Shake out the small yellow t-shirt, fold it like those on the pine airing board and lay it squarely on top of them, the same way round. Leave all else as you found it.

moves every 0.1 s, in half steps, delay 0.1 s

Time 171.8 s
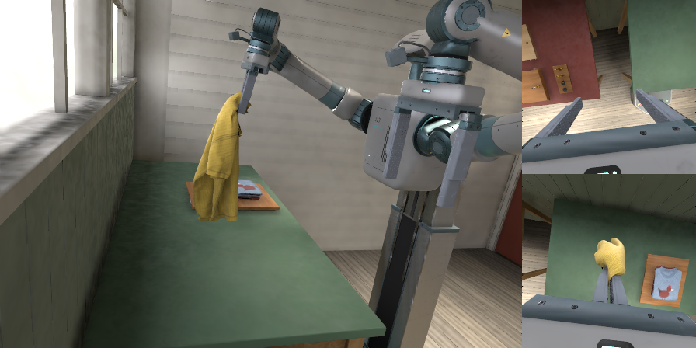C516 R490534527483598495472500596005e513486613 L573541394500600500472500596128e654500399

hold
hold
hold
hold
hold
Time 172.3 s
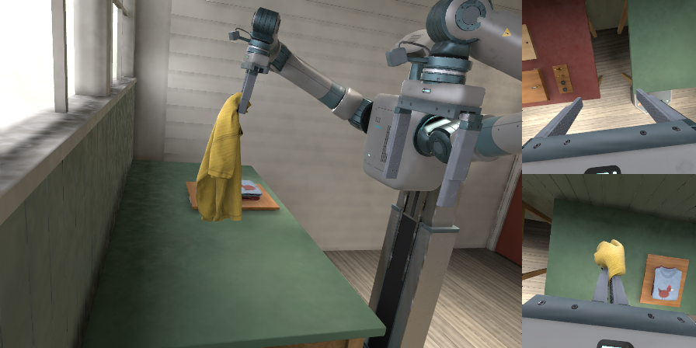C516 R490534527483598495472500596005e513486613 L573541394500600500472500596128e654500399

hold
hold
hold
hold
hold
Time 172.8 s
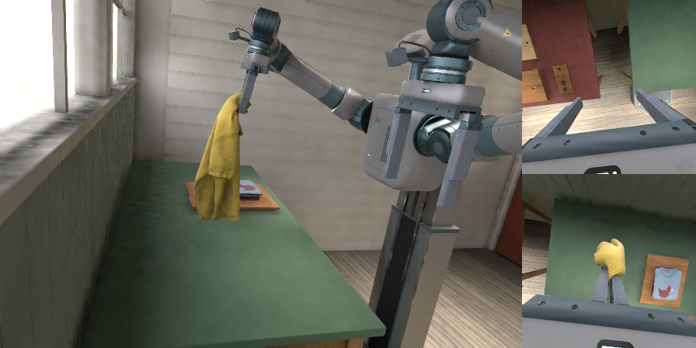C516 R490534527483598495472500596005e513486613 L573541394500600500472500596128e654500399

hold
hold
hold
hold
hold
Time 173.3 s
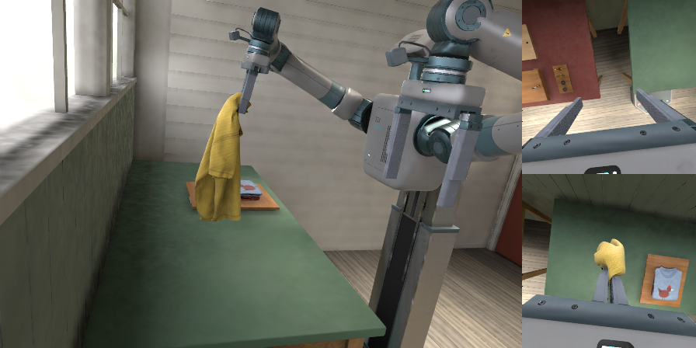C516 R490534527483598495472500596005e513486613 L573541394500600500472500596128e654500399

hold
hold
hold
hold
hold
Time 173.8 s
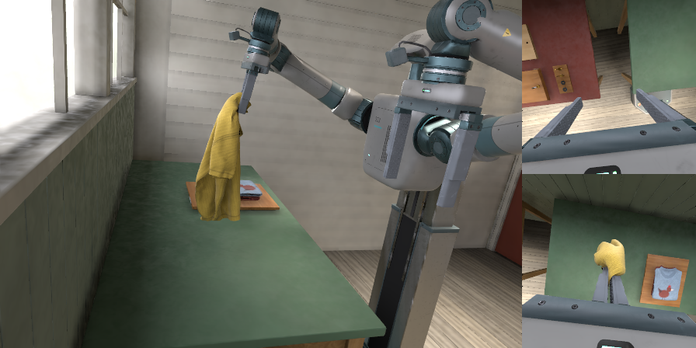C516 R490534527483598495472500596005e513486613 L573541394500600500472500596128e654500399

L501498504
L490500514499500504500
L476502526498500508493e487510496
L456504544496500513500e474512495
L442508558495500517495e472510496
L428510569494500521500
